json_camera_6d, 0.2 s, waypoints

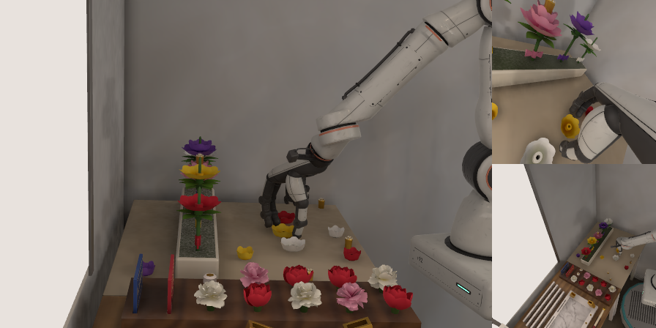R 92 144 1600, -4 97 24, -59 -22 78, 69, tips 21 21 177, 34 112 178, 9 111 178, -15 58 94, -30 56 84. Base. Camera 553, 5 -97 -24
{"arm": {"position": [0.092, 0.144, 1.600], "rotation": [-0.807, 0.107, -0.580, -0.588, -0.221, 0.778], "gripper": 0.069, "thumb": [0.021, 0.021, 0.177], "index": [0.034, 0.112, 0.178], "middle": [0.009, 0.111, 0.178], "ring": [-0.015, 0.058, 0.094], "little": [-0.030, 0.056, 0.084]}, "base": [0.000, 0.000, 0.000]}

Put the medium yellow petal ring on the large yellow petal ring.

{"arm": {"position": [0.092, 0.145, 1.600], "rotation": [-0.807, 0.106, -0.580, -0.588, -0.223, 0.777], "gripper": 0.069, "thumb": [0.021, 0.021, 0.177], "index": [0.034, 0.112, 0.178], "middle": [0.009, 0.112, 0.178], "ring": [-0.015, 0.058, 0.093], "little": [-0.031, 0.056, 0.083]}, "base": [0.000, 0.000, 0.000]}
